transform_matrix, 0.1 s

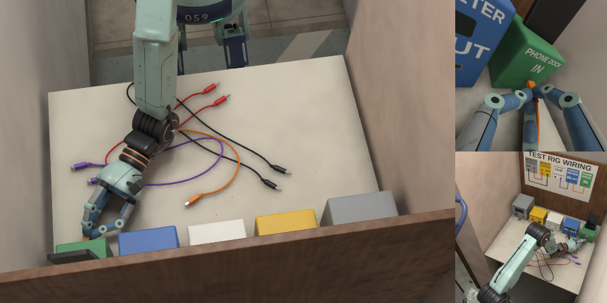R 621 -299 40, 76 -61 -23, -59 -79 18, 2, tips 0 -6 145, 10 4 147, -10 4 147. Base. Camera 1125 -98 1328, -44 6 -90, 16 99 -1
matrix: 0.287 -0.588 0.756 0.621 0.001 -0.789 -0.614 -0.299 0.958 0.177 -0.226 0.040; gripper: 0.002; thumb: 0.000 -0.006 0.145; index: 0.010 0.004 0.147; middle: -0.010 0.004 0.147
base: 0.000 0.000 0.000

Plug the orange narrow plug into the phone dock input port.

matrix: 0.287 -0.588 0.756 0.623 0.001 -0.789 -0.614 -0.299 0.958 0.177 -0.226 0.040; gripper: 0.000; thumb: 0.000 -0.004 0.145; index: 0.004 0.002 0.144; middle: -0.004 0.002 0.144
